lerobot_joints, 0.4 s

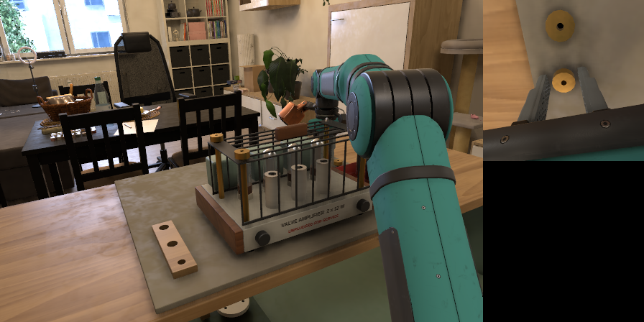R joints 51 37 61 0 82 -39, 660 -735 26, -1 0 -100, 21 98 0, 36. Camera 146 177 399, 65 -67 -35, -73 -68 -6
{"j1.pos": 50.7, "j2.pos": 37.3, "j3.pos": 60.5, "j4.pos": -0.2, "j5.pos": 82.1, "j6.pos": -38.6, "grip.pos": 33}

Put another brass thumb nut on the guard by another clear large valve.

{"j1.pos": 50.8, "j2.pos": 37.0, "j3.pos": 60.2, "j4.pos": -0.1, "j5.pos": 82.6, "j6.pos": -39.9, "grip.pos": 0}
